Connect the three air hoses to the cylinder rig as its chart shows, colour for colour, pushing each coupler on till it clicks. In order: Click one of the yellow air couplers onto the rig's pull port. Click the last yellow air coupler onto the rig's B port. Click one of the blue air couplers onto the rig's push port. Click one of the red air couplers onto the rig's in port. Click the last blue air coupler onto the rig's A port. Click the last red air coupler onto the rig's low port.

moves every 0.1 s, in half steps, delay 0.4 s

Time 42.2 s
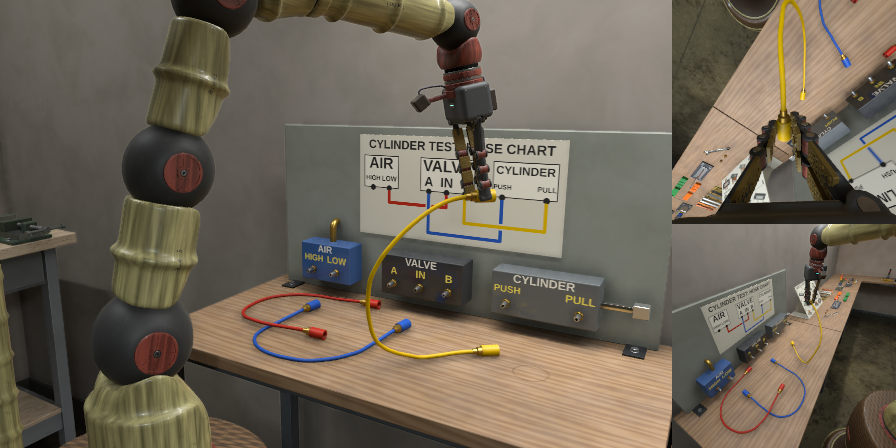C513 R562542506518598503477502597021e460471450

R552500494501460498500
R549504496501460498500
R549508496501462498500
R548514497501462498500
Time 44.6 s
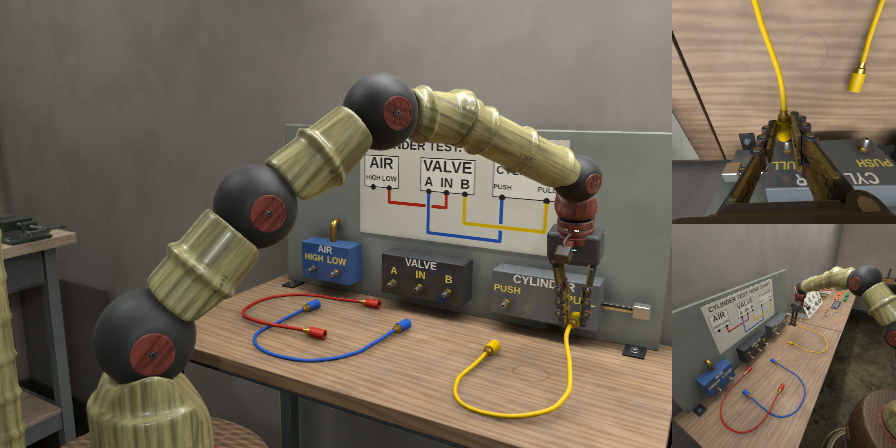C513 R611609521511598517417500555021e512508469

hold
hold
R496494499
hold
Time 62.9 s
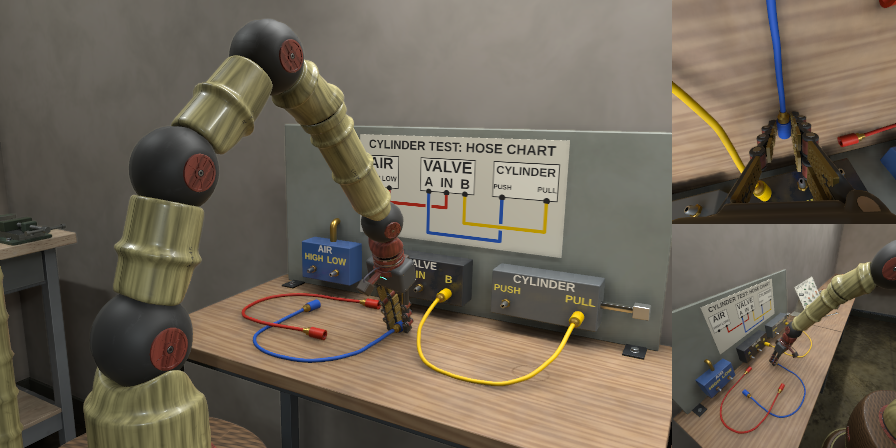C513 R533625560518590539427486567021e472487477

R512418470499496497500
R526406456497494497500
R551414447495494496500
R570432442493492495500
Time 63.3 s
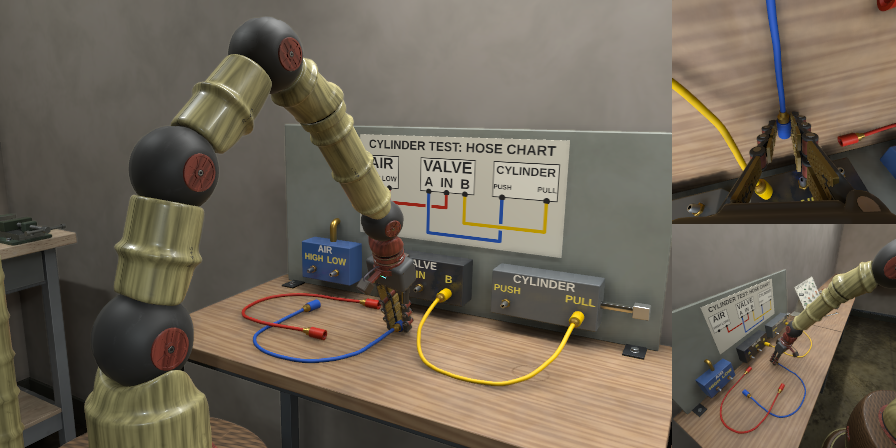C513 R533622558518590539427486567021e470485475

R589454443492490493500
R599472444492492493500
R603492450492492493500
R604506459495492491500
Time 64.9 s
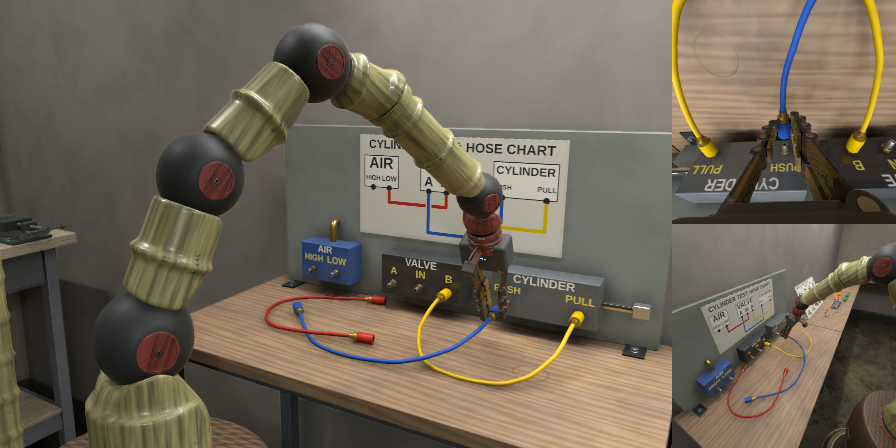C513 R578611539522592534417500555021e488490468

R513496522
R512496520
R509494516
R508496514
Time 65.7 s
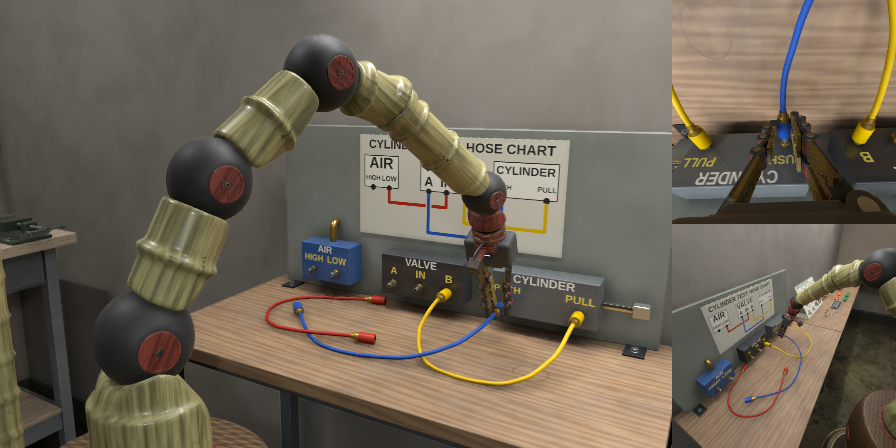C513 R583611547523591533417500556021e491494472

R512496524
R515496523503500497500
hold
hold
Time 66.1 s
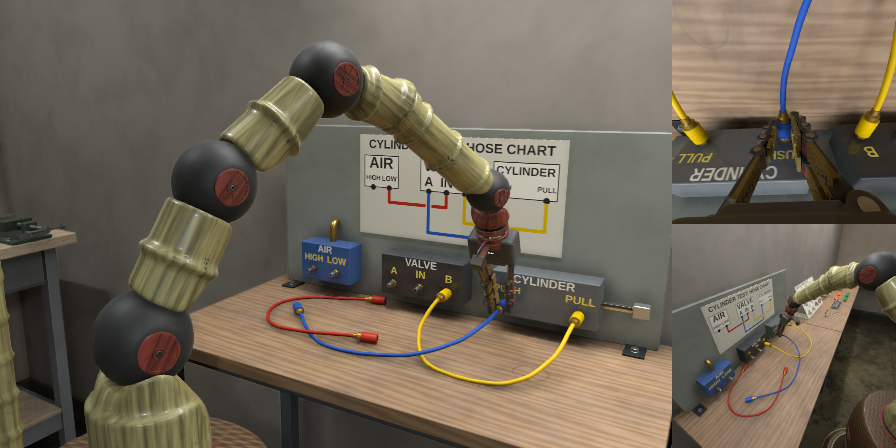C513 R585611549522592532417500556021e493496475

hold
R503496508
R498496499
R495496496
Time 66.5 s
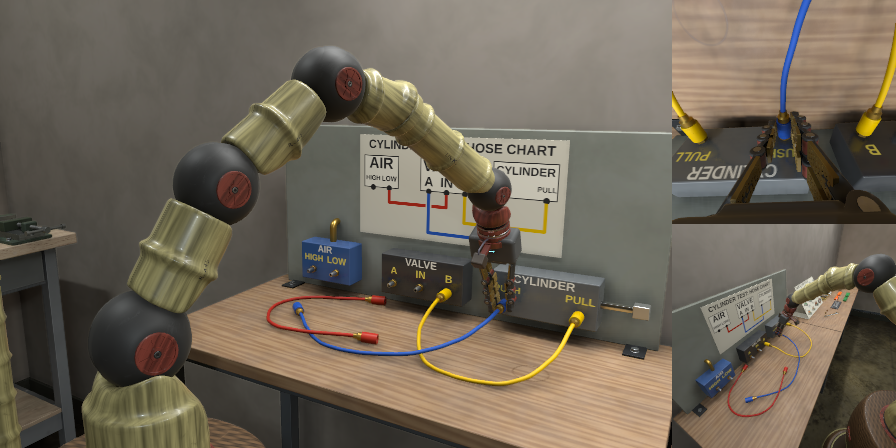C513 R585611550522592532417500556021e494498476

R492496493
hold
hold
R491496494500500500521
hold
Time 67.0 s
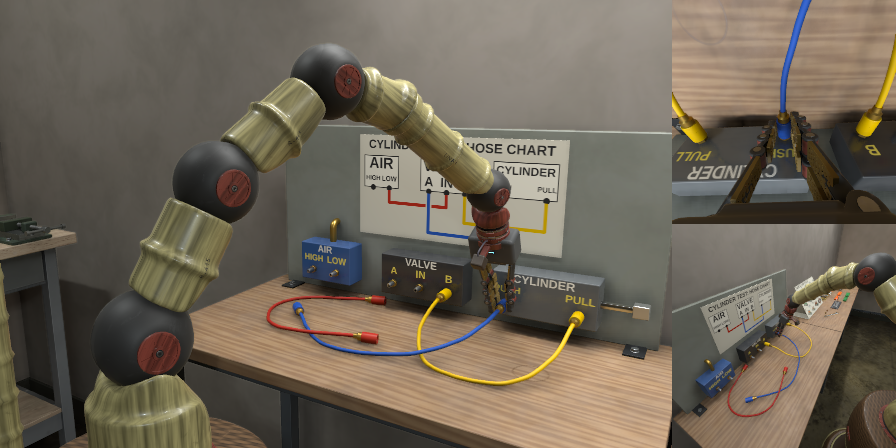C513 R585611550523592533417500556021e493496475

hold
hold
hold
hold
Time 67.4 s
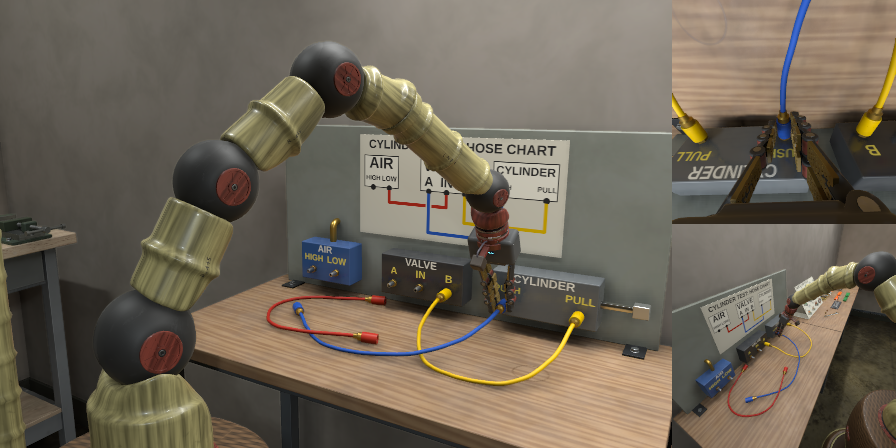C513 R585611550523591533417501556021e492495474

hold
hold
R497492497
R485476490
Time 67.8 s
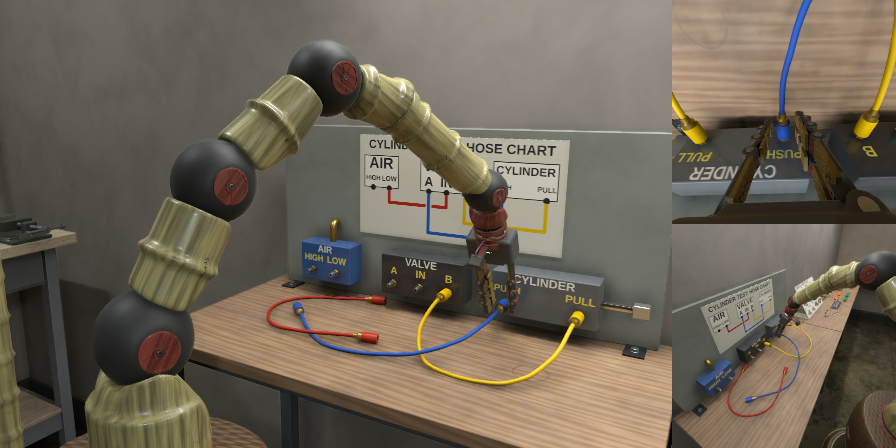C513 R584611549523591533417501556043e492495474

R469462481502502501500
R443454480502506501500
R426460482502514501500
R421470488502524501500
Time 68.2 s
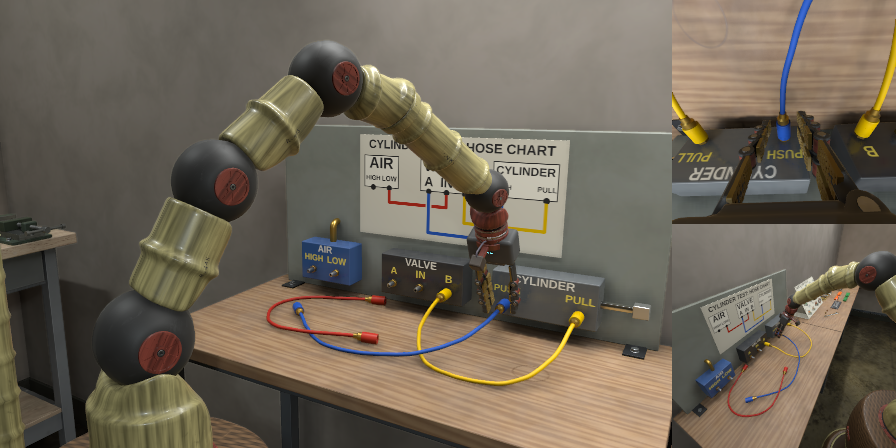C513 R584610549523592533417500556042e491494473

R424482492504532501500
R428490493503536503500
R429492496503538503500
R428494498505538504500
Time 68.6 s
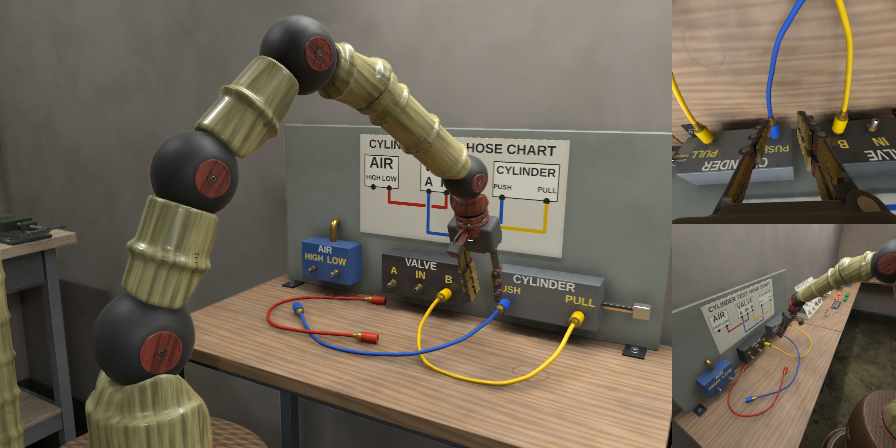C513 R568602545527591532425499567042e479485468

R425496499505538504500
R426500497505540504500e461486502
R425502499504540501500e464488505
R427506499506538502500e467492507
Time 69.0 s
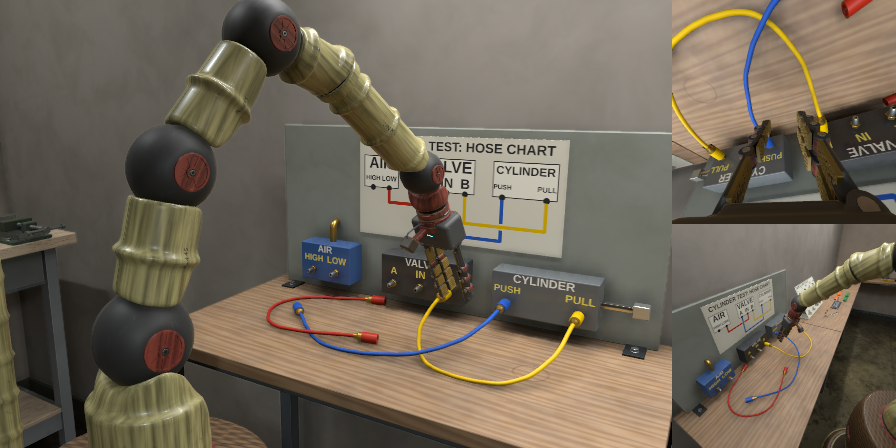C513 R556601544533591527443496582042e468480466

R426506501505538504500e469498507
R429508500505540504500e474502511
R428510502505540504500e477502515
R428514502505538504500
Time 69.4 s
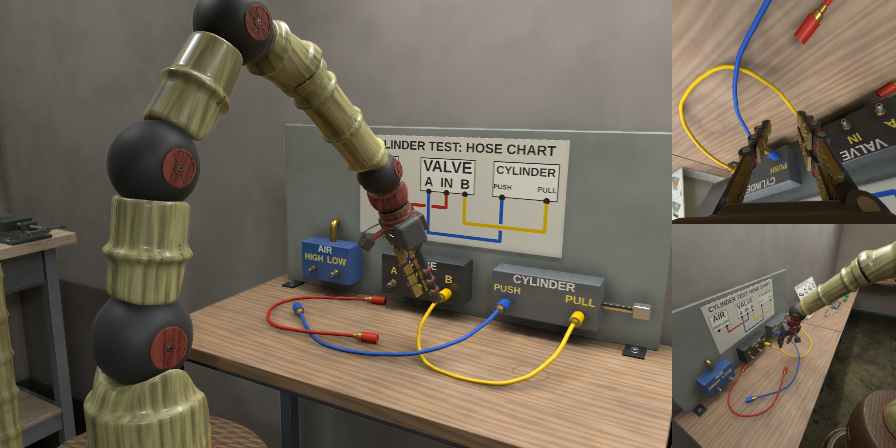C513 R540602544539590520468493594042e459477465

R428516502505538504500
R431520501505538504500
R433522502505538504500
R439526502503536503500
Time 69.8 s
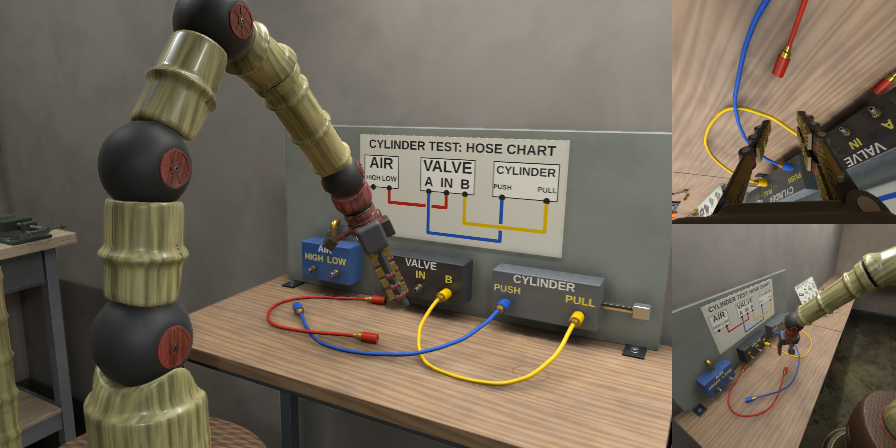C513 R526604545541590511496490599042e453477466

R447530503504530501500
R465532501504520501500
R481530499
R494520498501504503500
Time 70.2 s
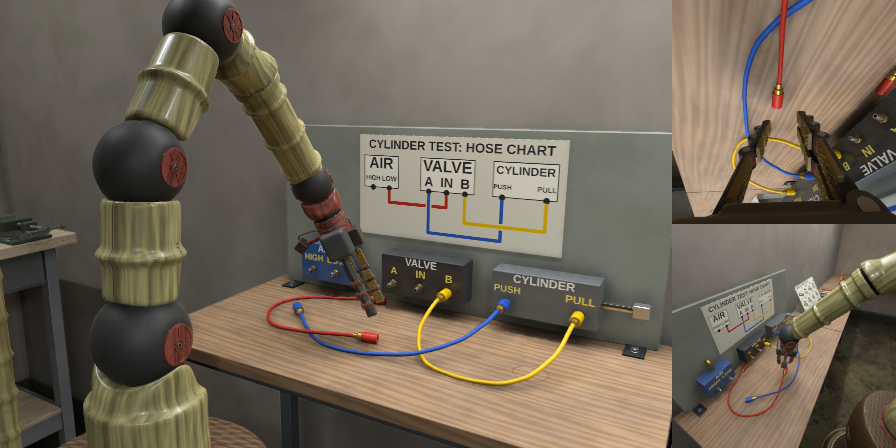C513 R512610545542591502523488597042e450478471

hold
hold
R499496497500498500500
hold
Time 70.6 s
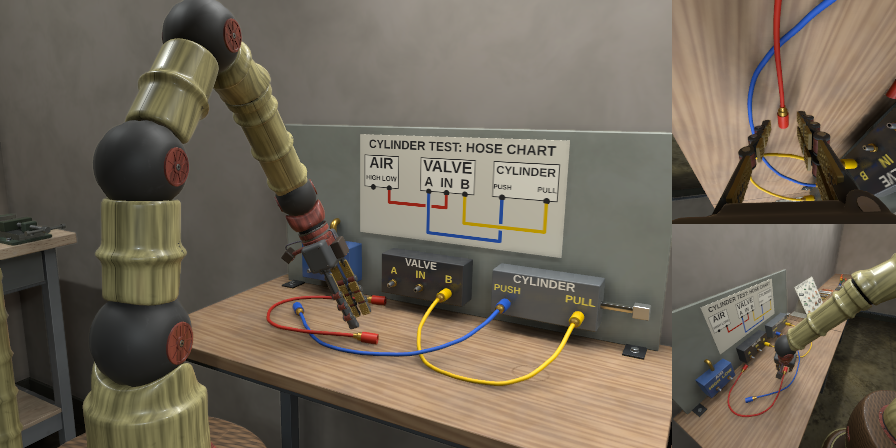C513 R507616545541591499532486594042e449481475

R501498498
R510510497
R517522494500498500500
R522532494
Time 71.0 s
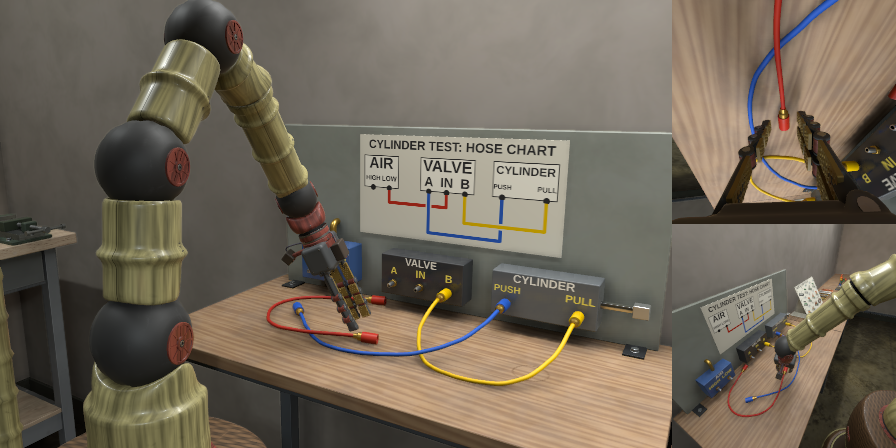C513 R507616546541591499532486594042e449481475

R521534495
R516530498
R509520499
hold
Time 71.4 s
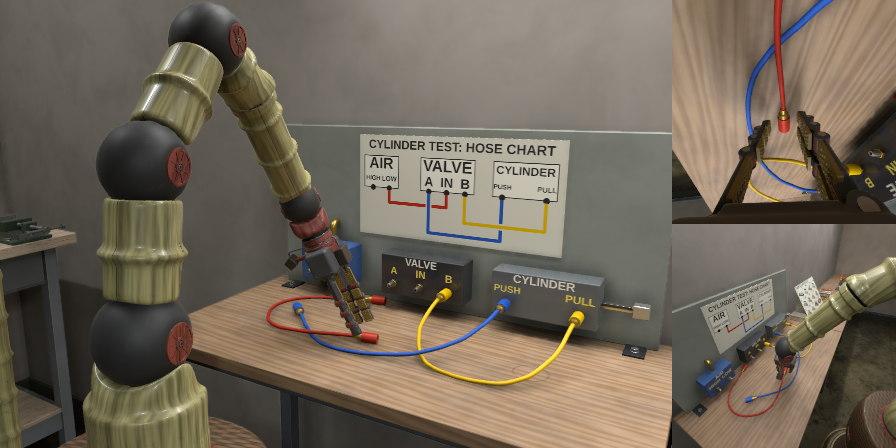C513 R509620545541591499531487594042e451483477

R501500496
hold
hold
R501500496500500500470
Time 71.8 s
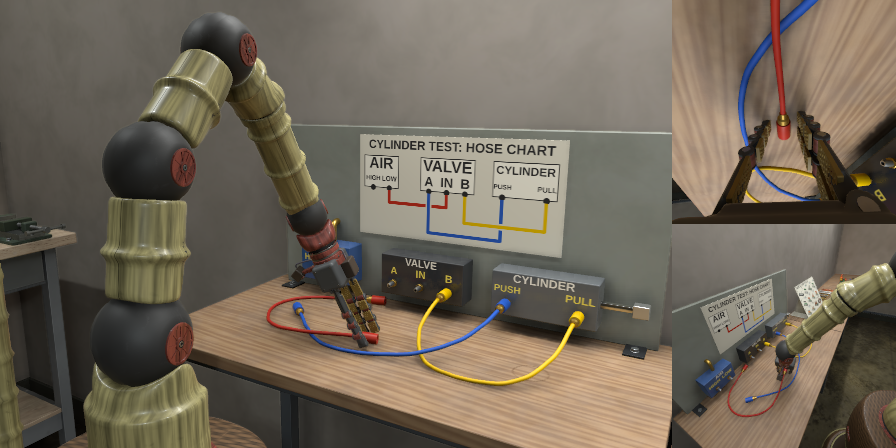C513 R512625545541591499531487594042e454485480

hold
hold
hold
hold
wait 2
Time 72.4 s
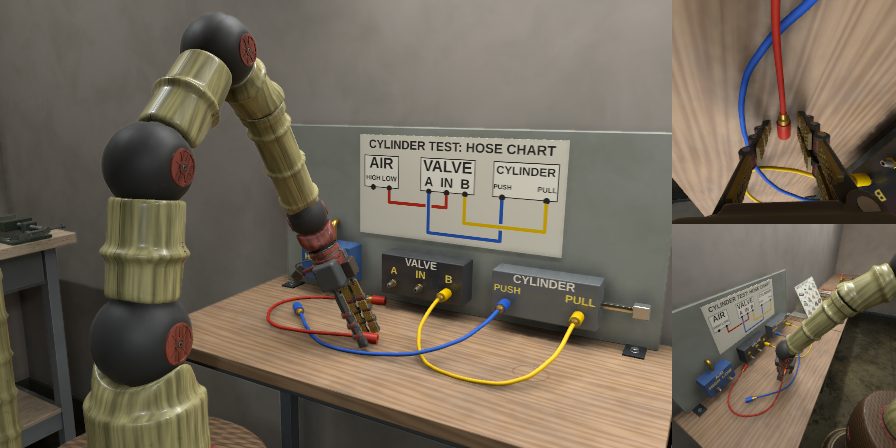C513 R512625545541591499531487594042e454485480

hold
hold
hold
hold
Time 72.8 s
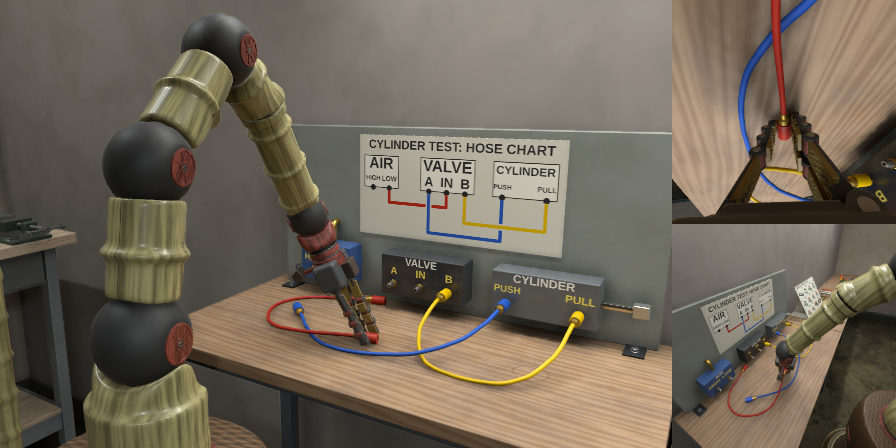C513 R512625545541591499531487594022e454485480

hold
R500484494
R504462484
R506432472
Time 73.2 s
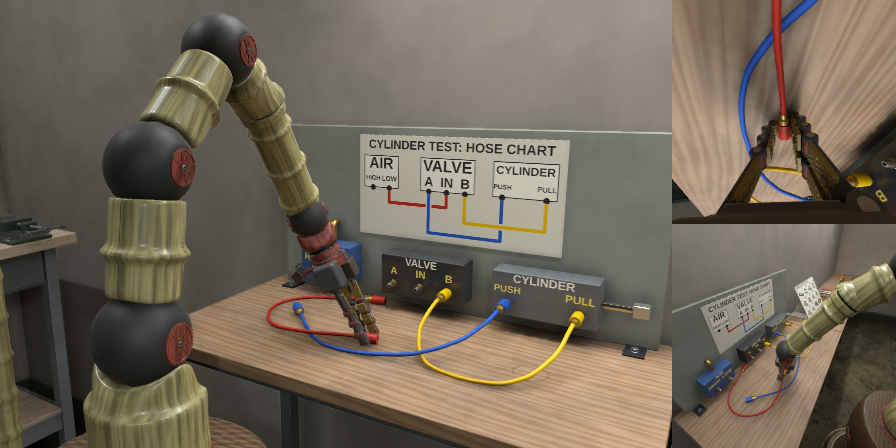C513 R512625545541591499531487594021e454485480

R508408462
R509394461500498500500
R508392462
R508390464498490499500
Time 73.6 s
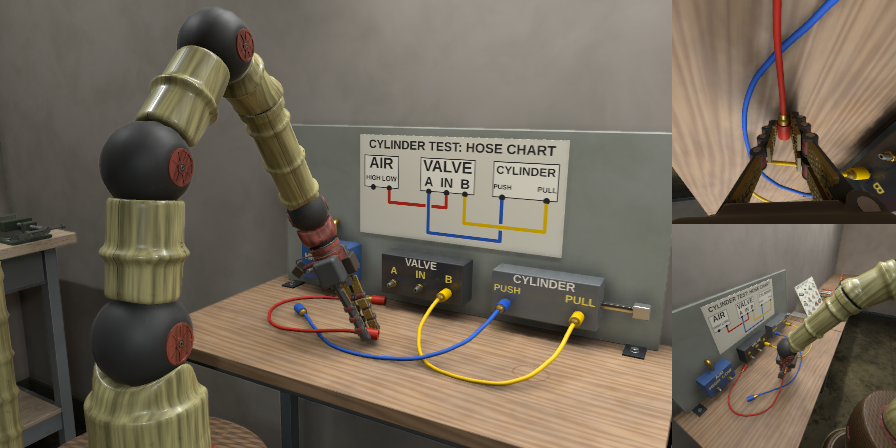C513 R513616541541591500531486594021e452481474

R506390468496480499500
R503388469494470498500
R505386472494466498500
R501386475495464496500
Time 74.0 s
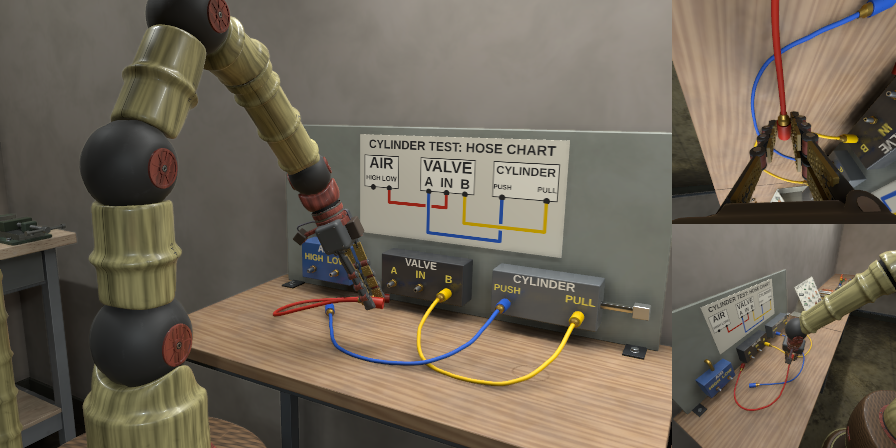C513 R514594534541591502525486596021e445473457

R501386481495464496500
R499386487495464496500
R497386492496464499500
R492386499496464499500
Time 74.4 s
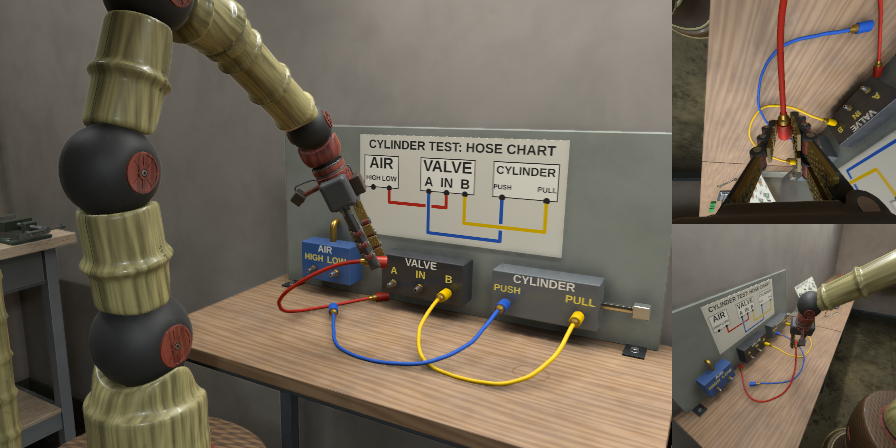C513 R515574529542590509504488599021e437469440

R491386507495464496500
R488390521495464496500
R484396537496464499500
R480414557496464499500
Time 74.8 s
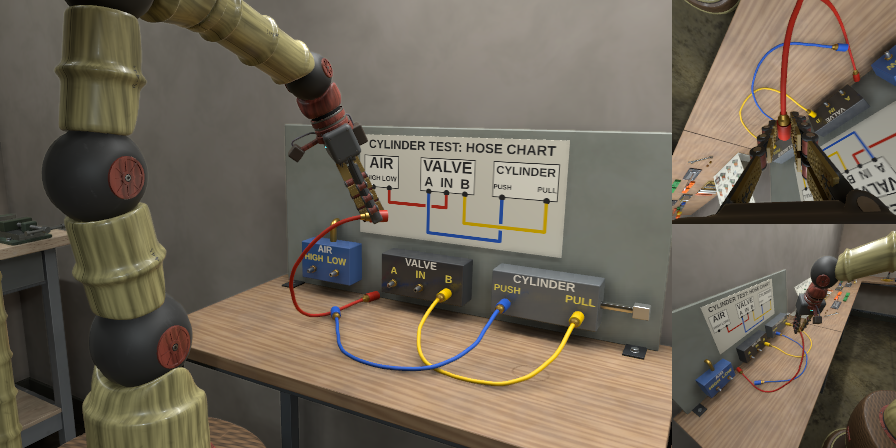C513 R514551528540590518478491597021e430467430

R480440578497464497500
R485480593497462497500
R491524595497462497500
R501560584499464497500
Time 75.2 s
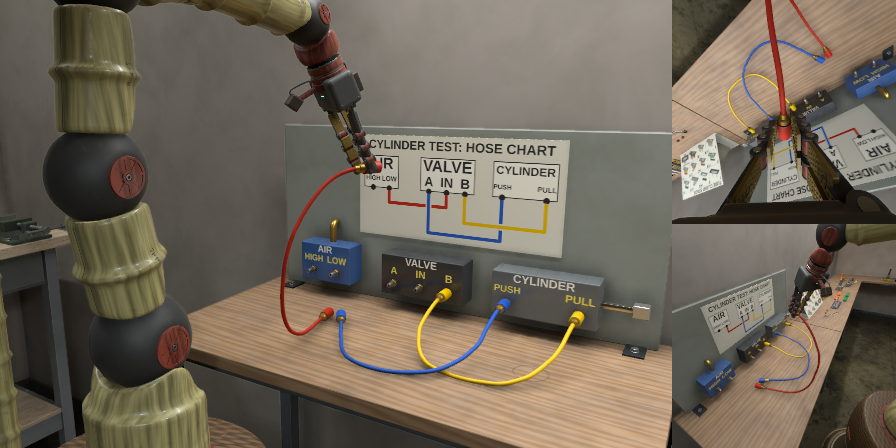C513 R511530536536590525453494588021e430467430

R509580570499464497500
R517590554499466497500
R523598541499470497500
R528602532501478498500
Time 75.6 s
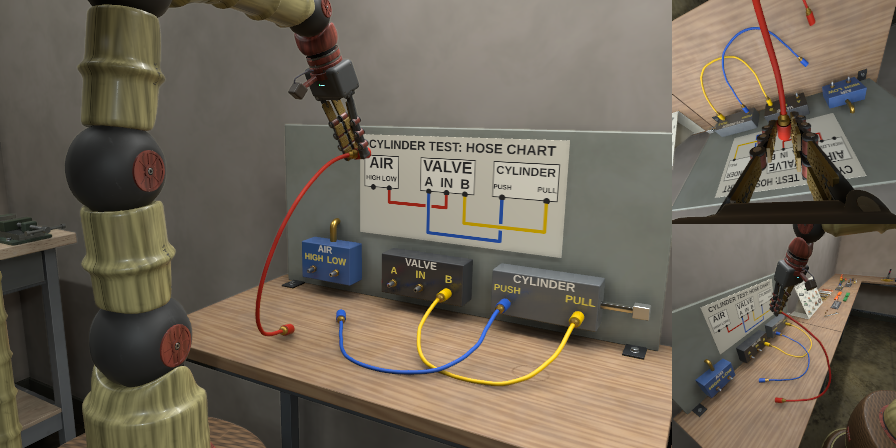C513 R509535557530590532429499570021e437467441

R531604525500488500500
R534606518
R534606511
R536606506
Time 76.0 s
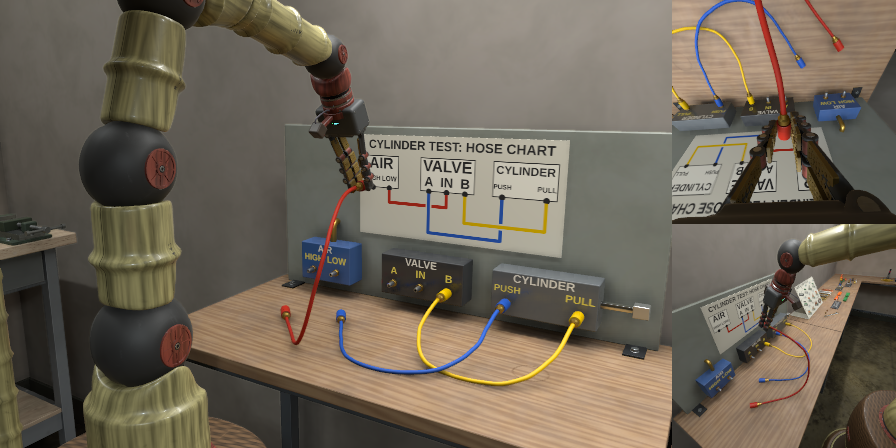C513 R513553566525590536417500556021e443469452

R539604500
R540606496
R542606493
R542602491
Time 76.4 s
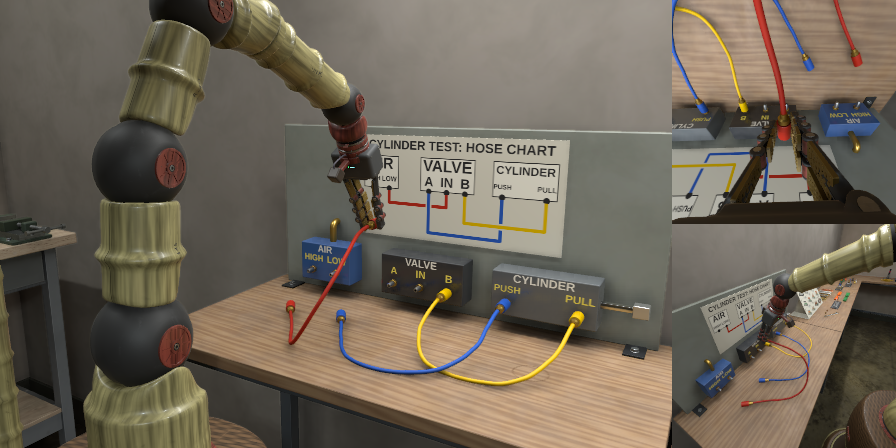C513 R521578570524590536416500554021e451473462

R539596487
R536580486
R527562487
R517536489
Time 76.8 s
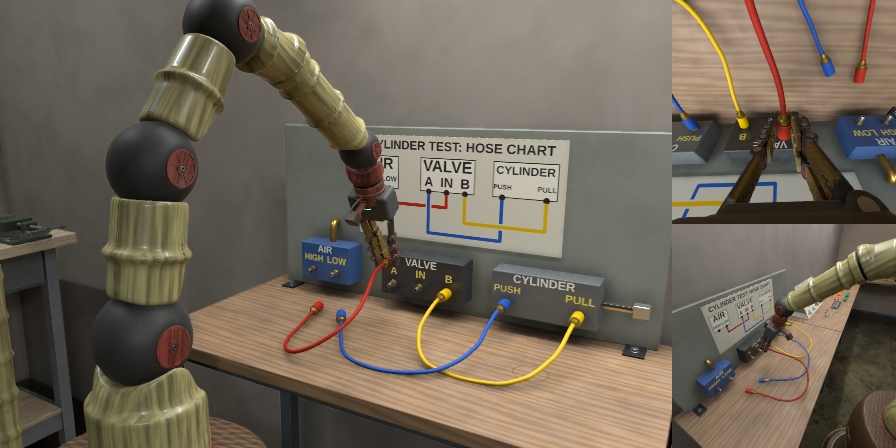C513 R530599569524590536416500554021e459479471

R505514493
R500500496
hold
hold
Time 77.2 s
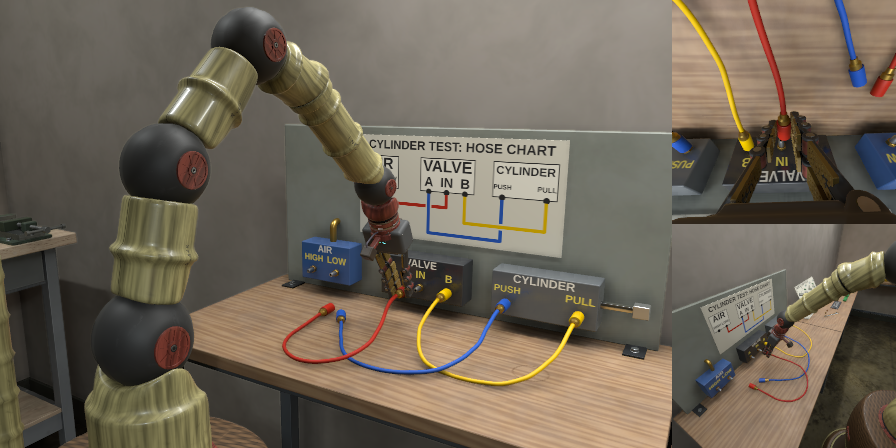C513 R535611568524590537416500555021e466484476

R506498507
R513498516
R517498522
R515498521501498498500
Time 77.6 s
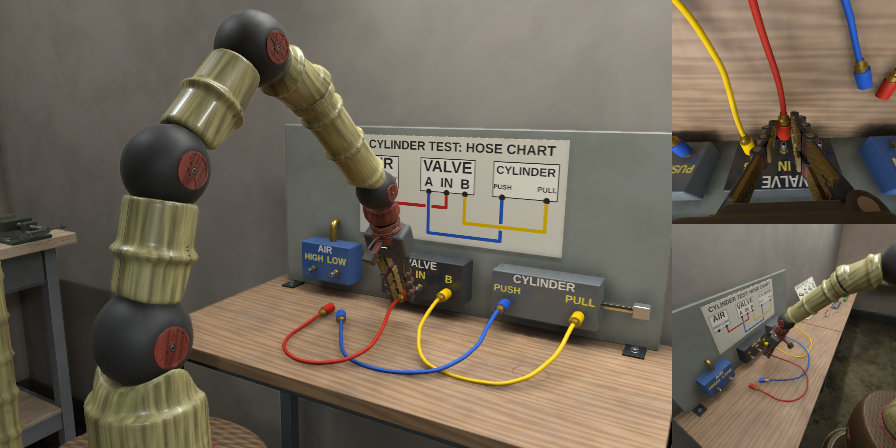C513 R535611567524590537416500555021e466485476

R512496518
R509496514
R509496514
R511496517
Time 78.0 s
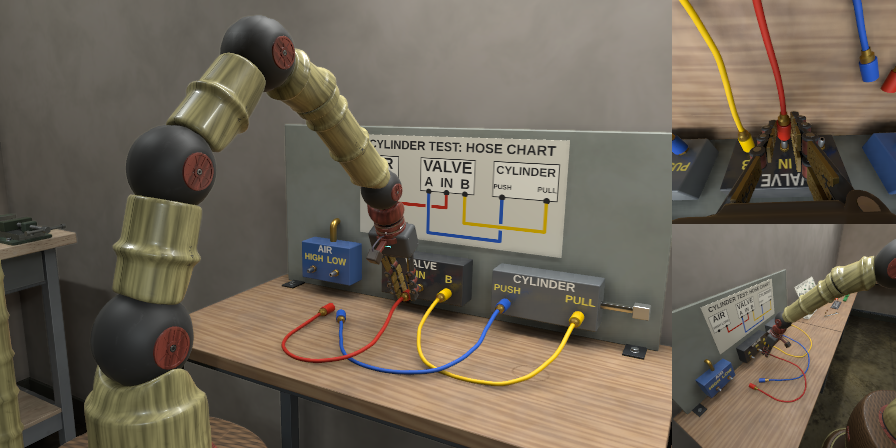C513 R538612571524590536416500554021e469487479

R512496520
R512496520
R513496522
R515496523
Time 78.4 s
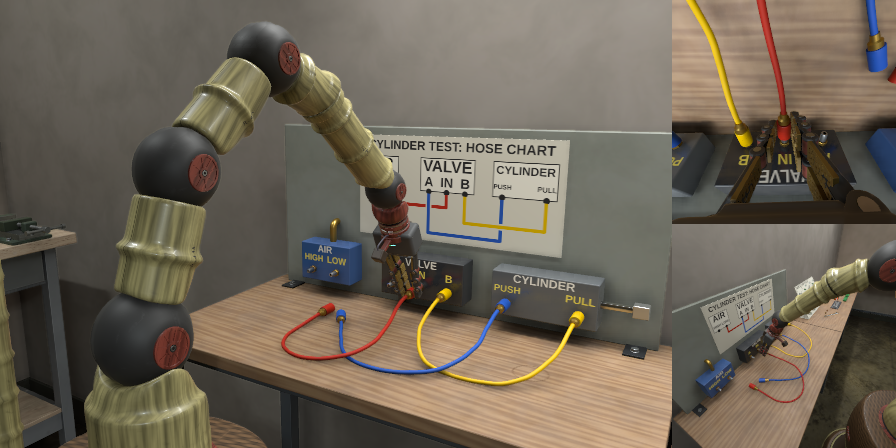C513 R541611575524590537416501554021e470488481

R515496523
hold
hold
hold
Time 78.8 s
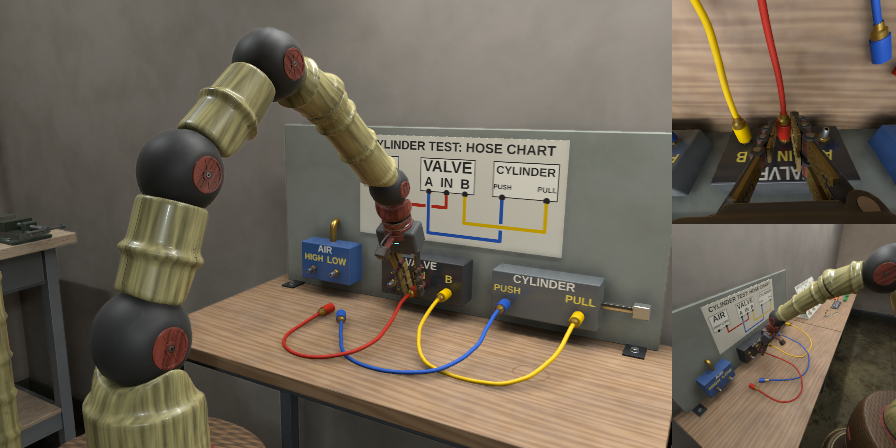C513 R542611577523591535416500554021e472490484

R504496506
R498496499
R495496496
R494496493
hold
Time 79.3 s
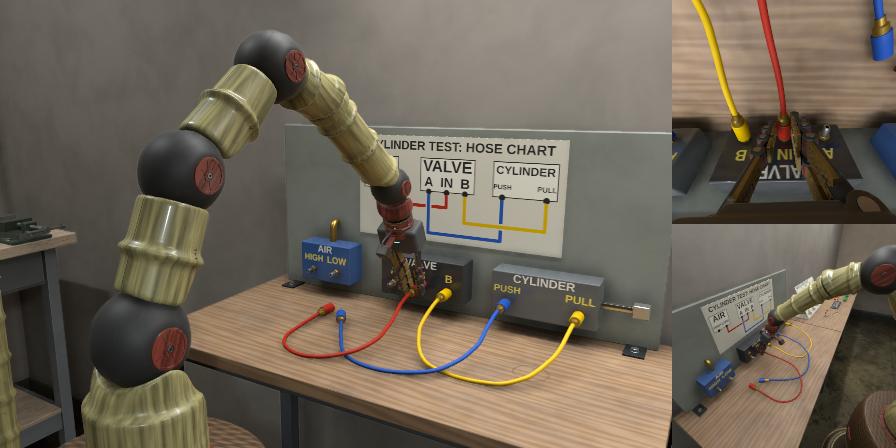C513 R542611578523591535416501554021e472491484

hold
hold
R494496493500500500521
hold
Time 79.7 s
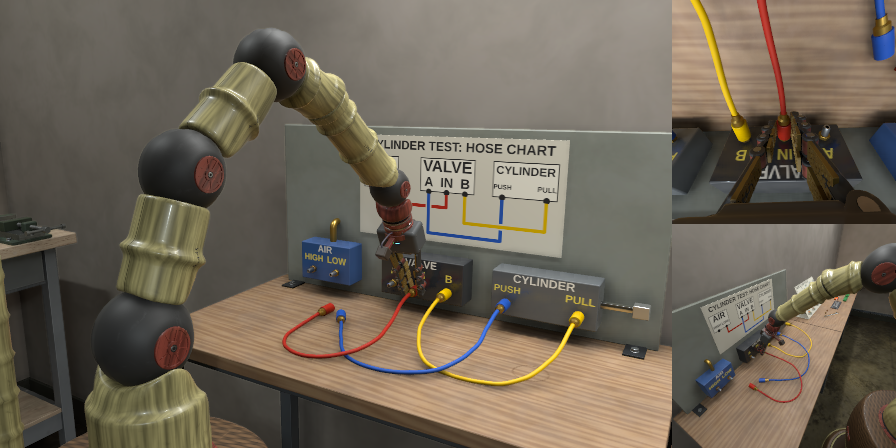C513 R542612577524590536416501554021e471490483

hold
hold
hold
hold
hold
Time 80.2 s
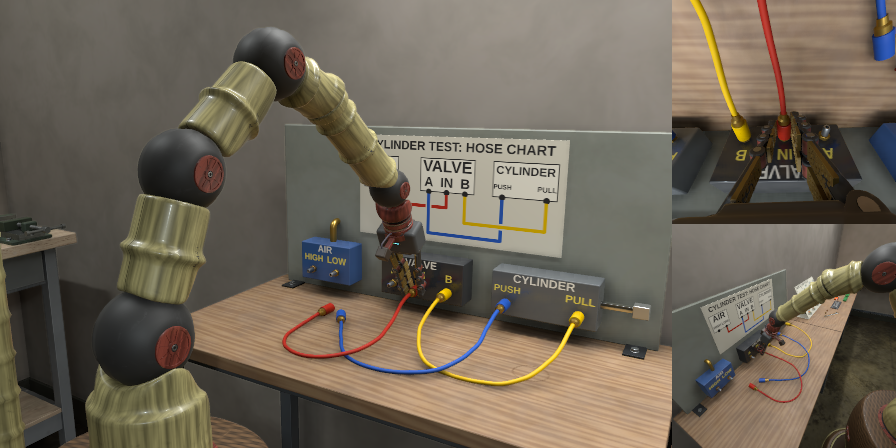C513 R542612577524590537416501554024e471489483

hold
R492486493
R479470483
R456460474500498500500
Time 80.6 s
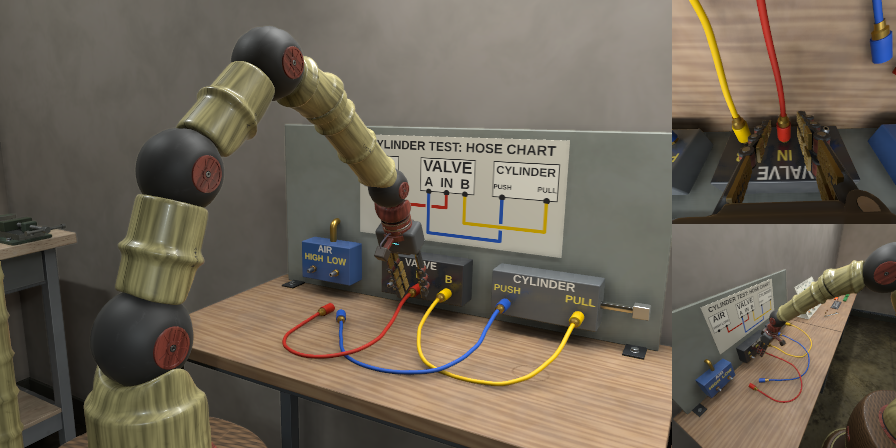C513 R542612577524590537416501554042e471489483

R433464469501492503500
R421478471500482504500
R424490479499472508500
R430502486498464510500
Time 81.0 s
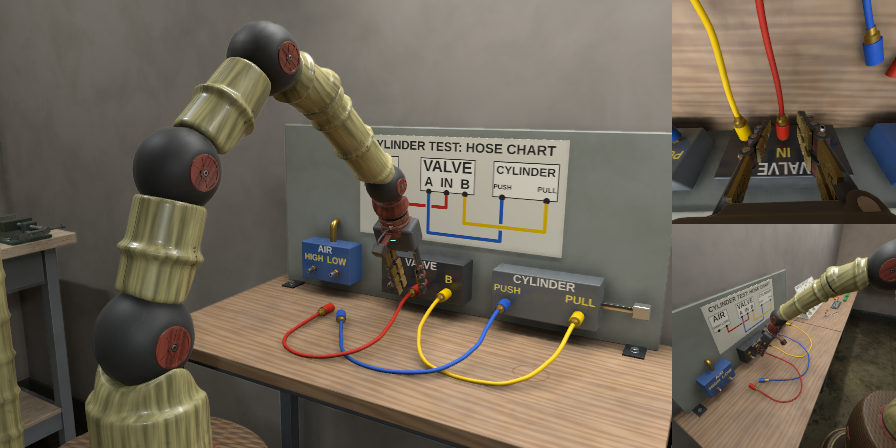C513 R538607574524590537416501554042e467486479

R433508489499462513500
R433514491499460513500
R434518493500460511500
R436524499500464511500
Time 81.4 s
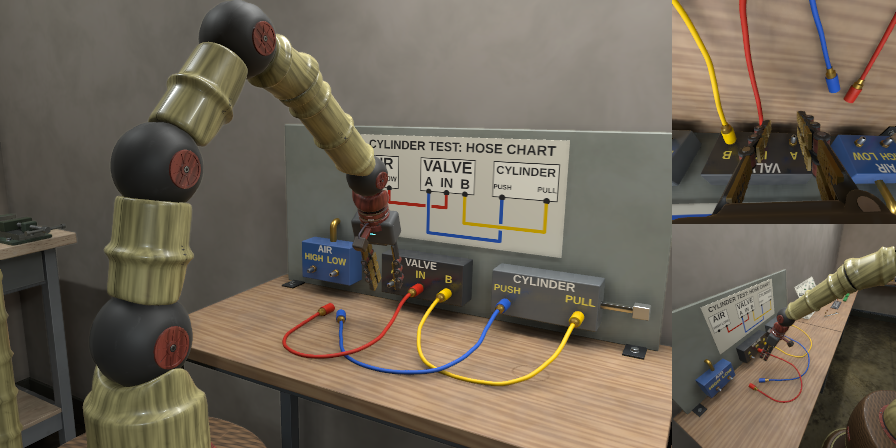C513 R521605569511591541406496535042e461481472

R441532503501470509500
R452536507502478507500
R467536508
R480526507
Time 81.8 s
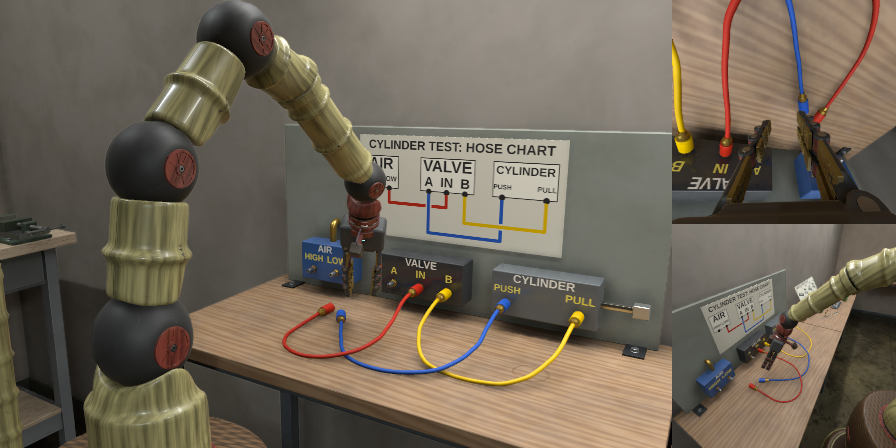C513 R507609568493591541401489509042e461482472

R491512501
hold
hold
hold
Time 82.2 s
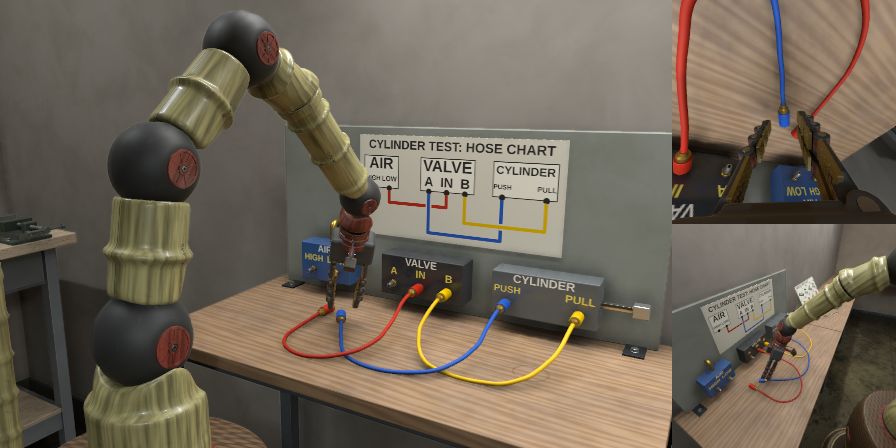C513 R501616570489591541401486502042e463485476

R500498500
hold
R500496500
R501496498
hold
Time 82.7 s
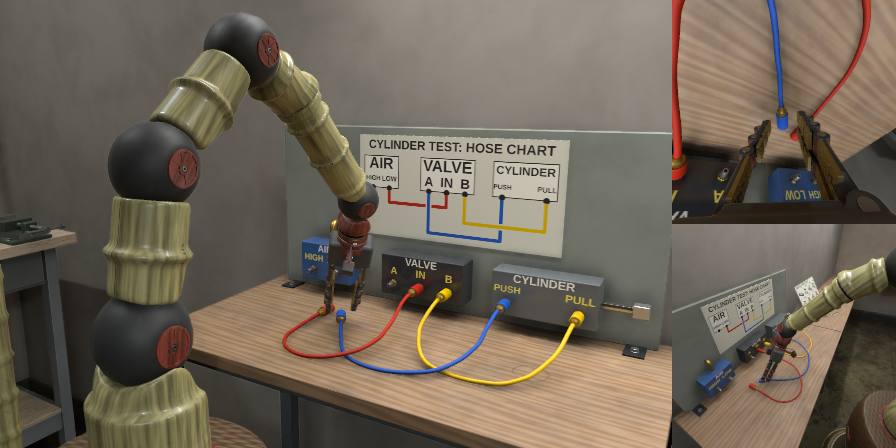C513 R501616570489590541401486503042e463486476

R501498498
hold
R500500500
R499510504
R498522510
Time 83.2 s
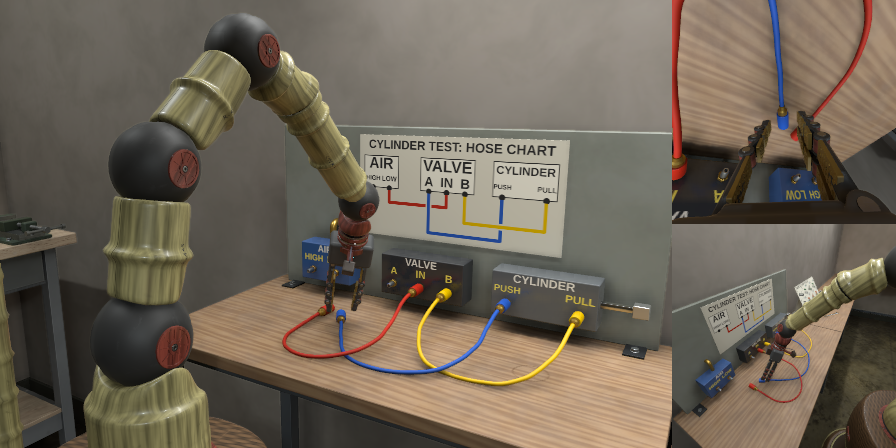C513 R501617570489590541401486503042e463486476

R499530514500498500500
R498532516
R496528511
R495518507
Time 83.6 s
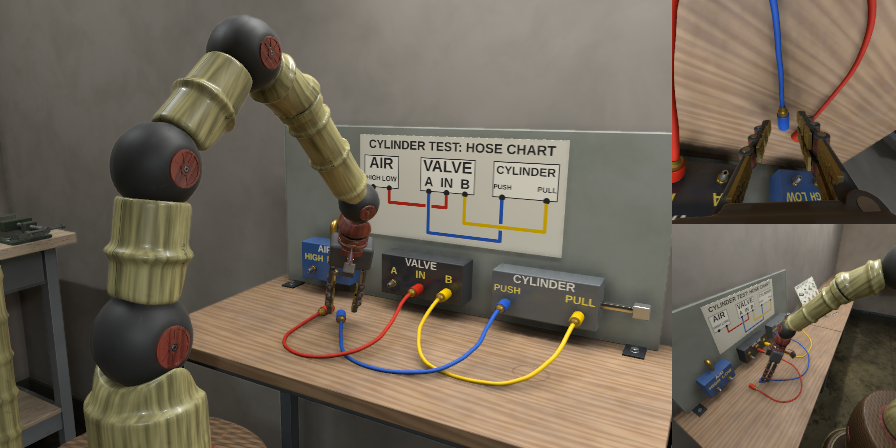C513 R501619572489591541401486503042e464487478

R497506503
hold
hold
R497502501500500500470
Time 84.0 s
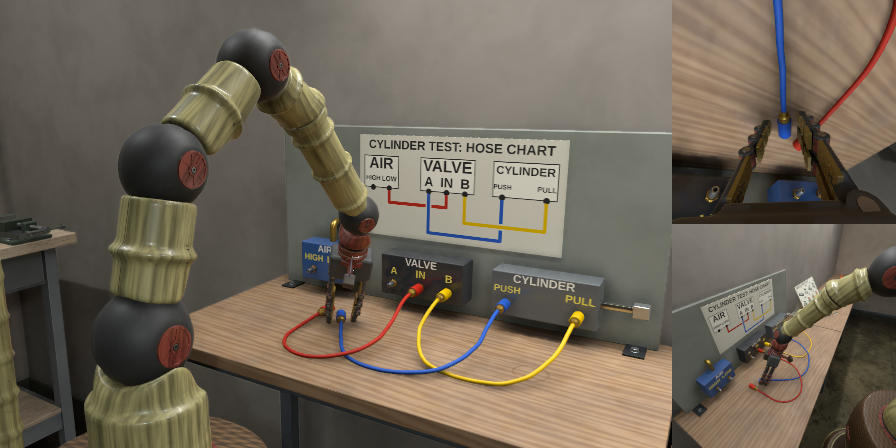C513 R501625574488591541401486502042e466490482

hold
hold
hold
hold
